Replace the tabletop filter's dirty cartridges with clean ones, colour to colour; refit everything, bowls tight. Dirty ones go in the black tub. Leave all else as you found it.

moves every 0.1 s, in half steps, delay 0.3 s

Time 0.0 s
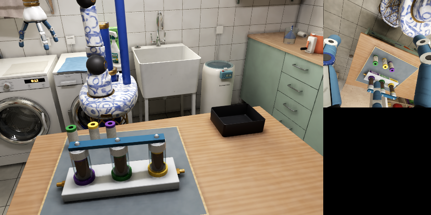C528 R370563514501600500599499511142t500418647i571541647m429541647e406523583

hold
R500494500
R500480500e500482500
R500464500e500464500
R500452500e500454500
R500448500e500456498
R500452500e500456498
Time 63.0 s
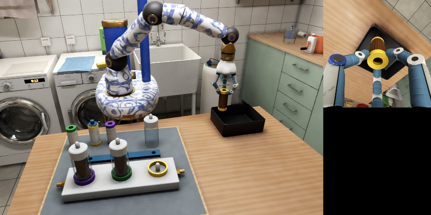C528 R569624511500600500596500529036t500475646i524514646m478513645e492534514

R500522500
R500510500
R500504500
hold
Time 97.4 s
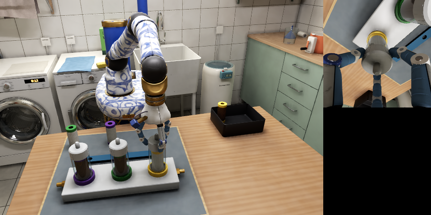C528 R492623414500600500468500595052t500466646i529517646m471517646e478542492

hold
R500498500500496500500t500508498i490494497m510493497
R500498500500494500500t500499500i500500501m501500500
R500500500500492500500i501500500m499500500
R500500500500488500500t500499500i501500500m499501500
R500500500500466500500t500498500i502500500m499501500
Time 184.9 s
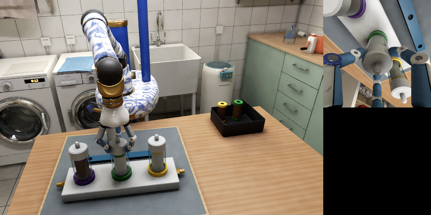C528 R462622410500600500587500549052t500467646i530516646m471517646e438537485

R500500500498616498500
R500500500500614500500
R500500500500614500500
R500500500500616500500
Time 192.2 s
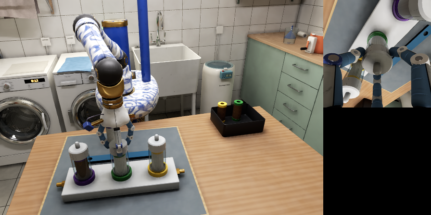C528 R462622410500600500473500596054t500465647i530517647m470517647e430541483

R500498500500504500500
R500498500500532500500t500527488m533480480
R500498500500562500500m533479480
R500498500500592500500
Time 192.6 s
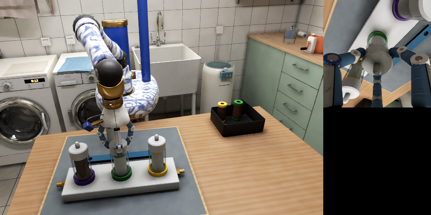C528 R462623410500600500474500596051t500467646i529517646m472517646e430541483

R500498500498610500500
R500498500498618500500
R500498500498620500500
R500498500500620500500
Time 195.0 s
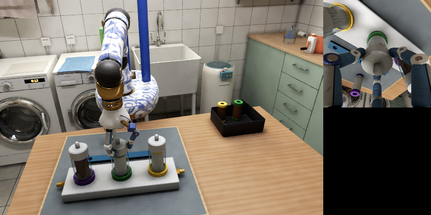C528 R461623410500600501400500490051t500466645i528517645m471517646e458537488

R502498502500586502500
R500498502500570502500i468480481
R500498500500560500500
R500498500500550500500i466483481m531476480
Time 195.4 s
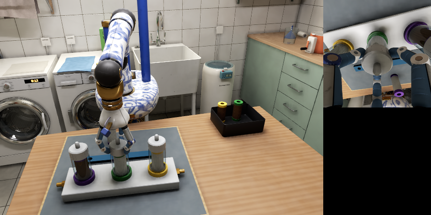C528 R461623410500600500423500564051t500466645i529516645m471517646e463538489

R500498500500540500500
R500498500500524500500
R500498500500510500500
R500498500i464485481m528474480
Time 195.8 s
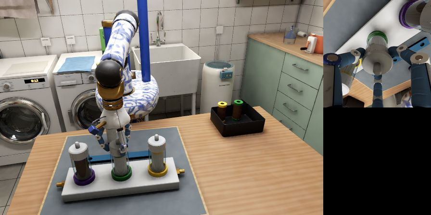C528 R461623410500600500455500589051t500467645i530514645m473518646e466539489

hold
R500498500500504500500
R500498500500510500500i463486481m527473481
R500498500500516500500
R500498500500514500500
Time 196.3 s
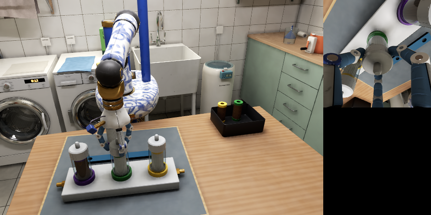C528 R461623410500600500461500592051t500467645i531514645m474518645e467539489

Ri462489481m526471480
hold
Ri461490481m525469480
Rt500521492i470489487m523477486
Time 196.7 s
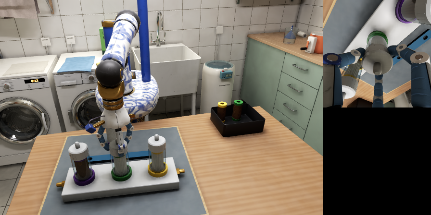C528 R462623410500600500466500594051t500467645i532512645m474519645e467539489

R500498500500502500500t500507498i489497497m508492497
R500500500500498500500t500499500i500500501m499500500
R500500500500496500500t500499500i500501500m499500500
R500500500500496500500t500499500i501501500m498500500
R500500500500494500500t500498500m498500500
R500500500500492500500t500494500i504503500m493502500
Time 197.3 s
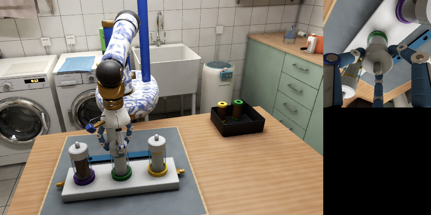C528 R462623410500600499464500593053t500465646i533513646m474520646e467539489

R500500500500492500500t500490500i507508500m489503500
R500496500500492500500t500492501i505507501m491502501
R500478500i503505501m494501501
R500456500
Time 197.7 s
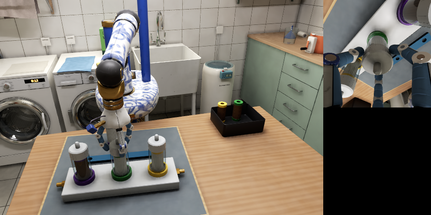C528 R462623410500600499460500592059t500462646i535515646m470521646e467539489

R500434502i500501500
R494422502502502500500i500501500m499500500
R472420498502516500500
R444430494500532500500
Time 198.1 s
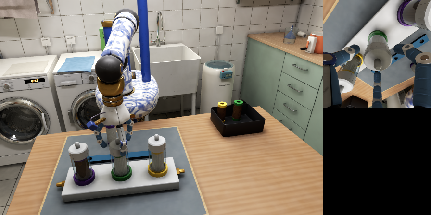C528 R462619410500600499457501590075t500454647i540522647m461523647e466537490

R413458490500552500500
R389486486502566500500
R389510484502566498500
R405526485500556500500
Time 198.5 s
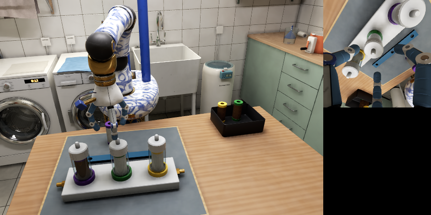C528 R456603409500600499467500594076t500454647i540523647m461523647e463535491

R442536494500534500500
R478536498500514500500
R494522500
R500508500
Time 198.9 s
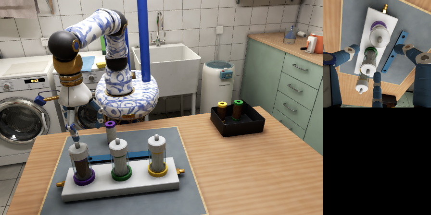C528 R434604406500600500512500599076t500454647i540523647m460523647e454539485

hold
hold
R498516500498494502500t500503500i497499500m502498500
R496534498498490502500t500504499i494497499m505497499
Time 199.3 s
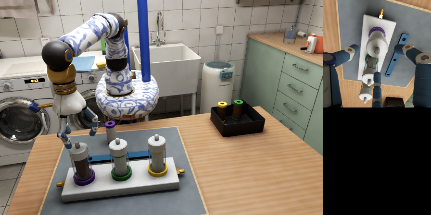C528 R431609406500600501518499598076t500454647i540523647m460523647e454540484

R496548498500492500500t500514498i482490496m518490496
R498554498500494500500t500504499i495497499m505497499
R498550500t500497501i505503501m496502501
R502536500m491505502
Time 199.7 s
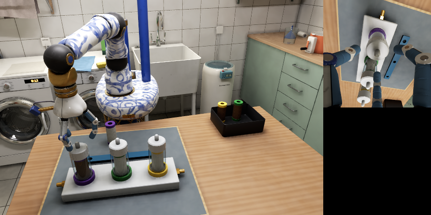C528 R431612406500600500515500599071t500456646i537522647m462522647e454540484

R502534498i511506504m493504502
Ri504502501m497502500
Ri501500500
hold
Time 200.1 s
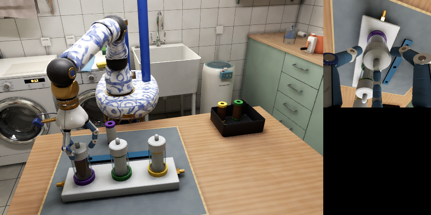C528 R430622406499600500512500599066t500458647i535520646m465520646e455543482

Rt500503500i497499500m503499500
Rt500509500i492496500m508496500
Rt500512500i489494500m510494500
Rt500511500i489494500m510494500
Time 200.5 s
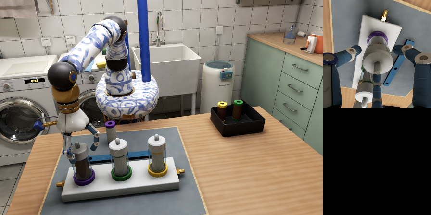C528 R431623406499600500512500599071t500457647i538522647m462522646e455543482

Rt500502500i500500499m504497500
R500500500t500507497i490494496m508495497
Rt500521492i474484488m524486489
Rt500532485i461477477m537479478
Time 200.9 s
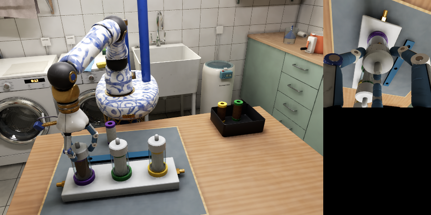C528 R430623406499600500512500599054t500466647i531518648m470518647e455543482

Rt500535483i458476473m540477474
Rt500534483
hold
Rt500533483
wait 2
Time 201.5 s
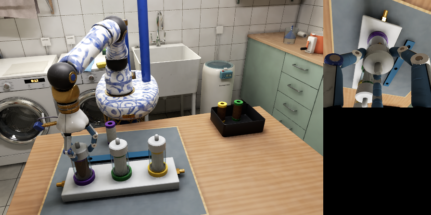C528 R430623406500600500512500599050t500469646i530517646m472517646e455543482

hold
R500498500500470500500
R500498500500436500500
R502498502500408500500
R504496502500392500500i462473475m542481474
R502496502500386500500
R502496504500384500500
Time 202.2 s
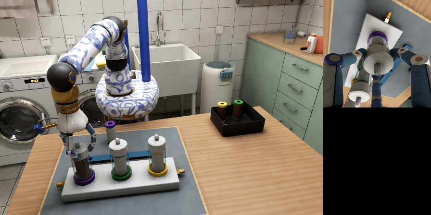C528 R430623406500600500491500600050t500469646i528520646m469515646e454543482

R500496504500384500500
R498498504500384500500i460475473
R498496504500384500500
R498496504500384500500
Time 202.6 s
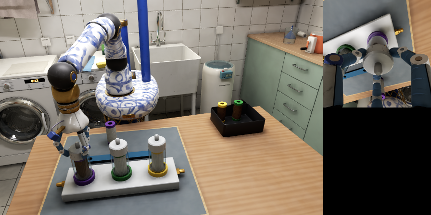C528 R431623406500600500422500562050t500469646i530518646m471516646e449540483

R496496502500384500500
R496496502500384500500
R496496502500384500500
R494496500500386500500
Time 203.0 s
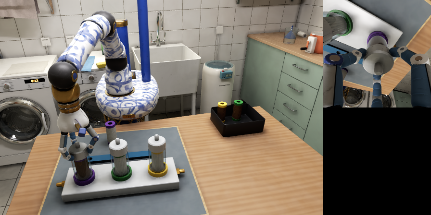C528 R431623406500600500402500482050t500469646i530518646m471517646e445538484

R494496500500386500500
R494496500500384502500
R494496498500384502500
R496496498502384502500
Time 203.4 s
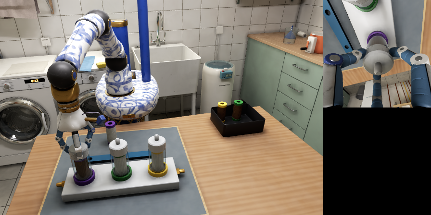C528 R431623407500600500448500415050t500469646i530518646m471517646e440538485

R496498498502386500500m541480474
R496498498500386500500
R496496496500384502500
R498498496500384502500
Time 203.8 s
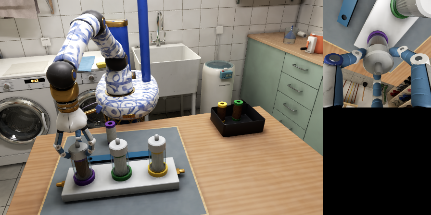C528 R430623406500600500529500404050t500469646i530518646m471517646e435538485

R498498496500384502500
R498498498500384500500
R500498498500386502500
R500498498500386502500t500531484m540477473
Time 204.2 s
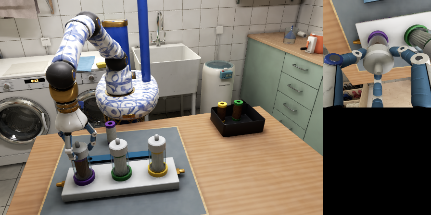C528 R430623406500600500591500458050t500469646i531517646m473518646e430539485

R502498498500384502500
R500498500500384500500
R502498500500384500500
R500498500500388502500i458476473
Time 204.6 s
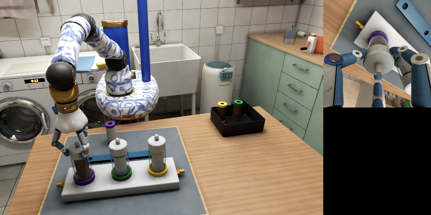C528 R431623406500600500592500540050t500469646i531517646m472518646e426540485

R500498502500402502500
R500498502500420500500
R500498502500454500500
R498498502498484500500
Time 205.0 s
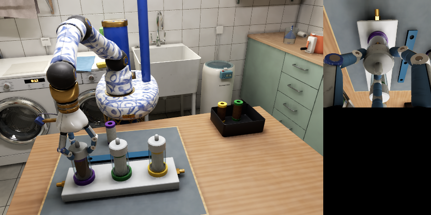C528 R431623405500600500531500595050t500469646i530518646m472517646e422542484

hold
R498498500500500500500
hold
hold
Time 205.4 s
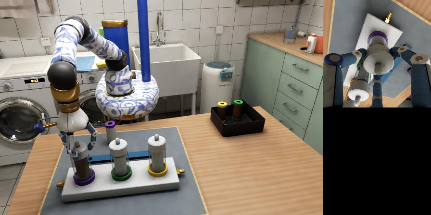C528 R432622406500600500494500600050t500469646i530518646m472517646e420543485

R500498500500504500500t500525489i467481482m533483482
R500500500500508500500t500509497i488493496m512494496
R500500500500510500500t500499500i500500501m500500501
R500500500500514500500t500499500i501500500m499500500
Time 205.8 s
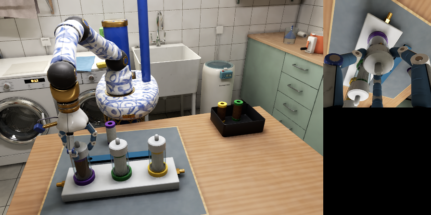C528 R432622406500600500493500600050t500469646i530518646m472517646e420543484

R500500500498536500500t500499500i501501500m499500500
R500500500498562500500t500498500i501501500m499500500
R498500502498588500500t500494500i503503500m496502500
R500498502500606500500t500492500i504502500m494502500
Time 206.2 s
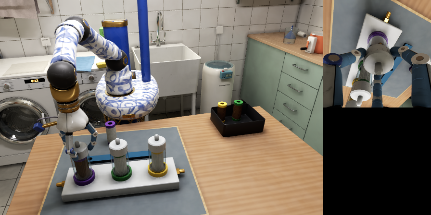C528 R432622406500600501500499600055t500467646i532519647m470519647e420543484

R500498502500612500500i503501500
R500498500498614500500i501500500m498501500
R498498500498614498500
R498500502500614498500
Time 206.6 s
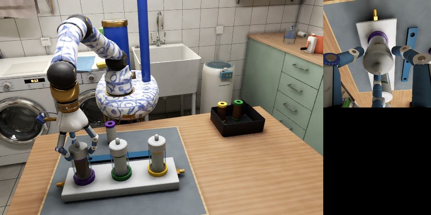C528 R431622406500600500556500583063t500461646i535521647m466520647e423541485

R500500502500614500500
R500500500500614500500
R500498500500614500500
R500498500500614500500
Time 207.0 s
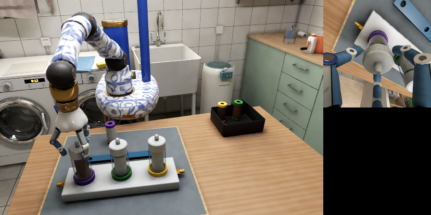C528 R431622406500600500599500514067t500458646i536521647m464521647e428539485

R500498500498614500500
R500500500498614500500
R500500500500614498500
R500500500500614498500
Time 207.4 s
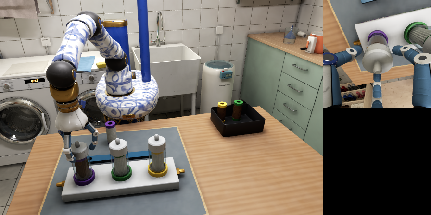C528 R431622406500600500577500436067t500458646i536521647m464521647e433539485

R500500500500614500500
R500500502500616500500
R500500500500616500500
R500500500498614500500
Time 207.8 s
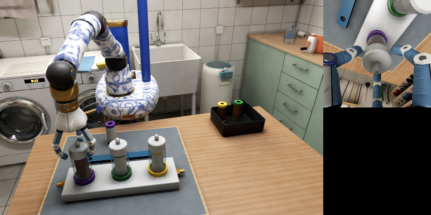C528 R431622406500600500504500400067t500458646i536521647m464521647e437538484

R500500500498614500500
R500498502500614498500
R500500502500614498500
R500500500500614500500
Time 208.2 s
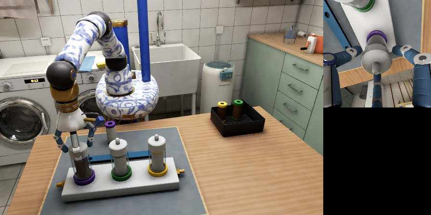C528 R430622406500600500428500430067t500458646i536521647m464521647e442539484

R500500500500614500500
R500500500500614500500
R498500500500614500500
R500500500500614500500
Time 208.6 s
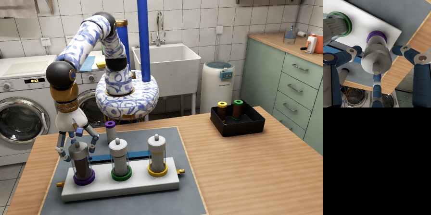C528 R430622406500600500400500507067t500458646i536521647m464521647e446539484

R500498500500614500500
R500500502500612500500
R500500502500598500500
R500500500500578500500
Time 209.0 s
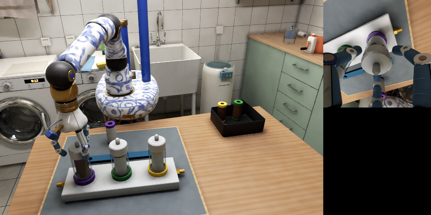C528 R430622406500600500438500579067t500458646i536521647m464521647e451541483

R500500500500546500500
hold
hold
hold
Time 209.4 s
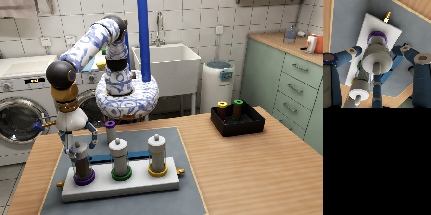C528 R430622406500600500504500600067t500458646i536521647m464521647e455542482

Rt500505501i495497500m505497500
Rt500510501i490494500m510494500
Rt500512500i489494500m510494500
Rt500502499i496498499m503498499
Rt500507497i490494496m511493496
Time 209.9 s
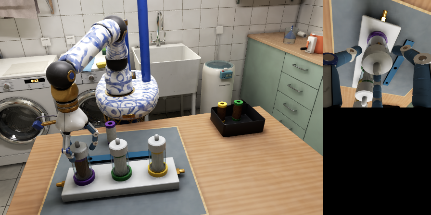C528 R430622406500600500512500599065t500459646i535520647m465521647e455543482

Rt500514495i481489492m519489492
Rt500517494i478487490m522487490
Ri479488491
R500498500500484500500
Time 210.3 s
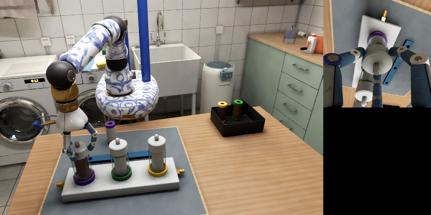C528 R430622406500600500512500599054t500465646i530517647m470518647e455543482

R500496500500454500500
R500496500500424500500
R500496500500402500500
R500496500500390500500
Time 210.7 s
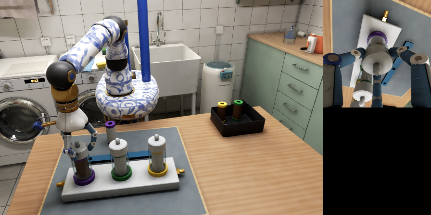C528 R430622406500600500503500600052t500466646i529517646m470517646e455543482

R500496500500386500500
R500496500500384500500
R500496500500384500500
R500496500500384500500
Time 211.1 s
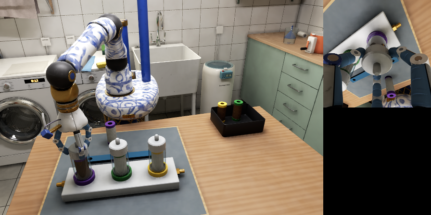C528 R430622406500600500436500577052t500466646i529517646m470517646e451541483

R500496500500384500500m522489491
R500496500500384500500
R498496500500384500500
R498496500500384500500
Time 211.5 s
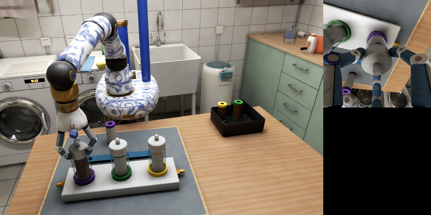C528 R430622406500600500400500503052t500466646i529517646m470517646e447540483

R498496500500384500500
R498496500500386500500
R498496500500386500500
R498496500500384502500
